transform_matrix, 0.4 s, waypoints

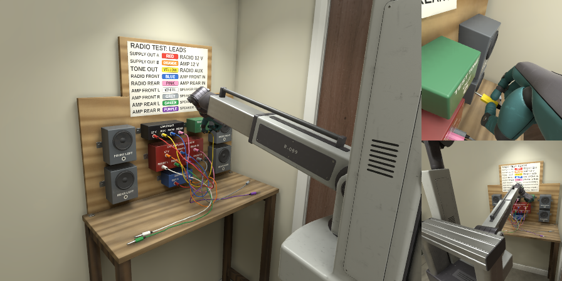R 827 -10 1140, 34 5 -94, 14 -99 0, 0, tips 18 38 104, 19 56 103, 7 33 70, -8 28 63, -18 31 56. Base. Camera -273 644 1419, 83 -50 -24, -51 -86 2
matrix: 0.930 0.137 0.341 0.827 0.128 -0.991 0.048 -0.010 0.344 -0.001 -0.939 1.140; gripper: 0.000; thumb: 0.018 0.038 0.104; index: 0.019 0.056 0.103; middle: 0.007 0.033 0.070; ring: -0.008 0.028 0.063; little: -0.018 0.031 0.056
base: 0.000 0.000 0.000

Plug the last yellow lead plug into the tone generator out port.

matrix: 0.930 0.190 0.316 0.831 0.179 -0.982 0.063 -0.010 0.322 -0.002 -0.947 1.143; thumb: 0.020 0.051 0.095; index: 0.022 0.044 0.095; ring: -0.008 0.029 0.062; little: -0.016 0.031 0.056
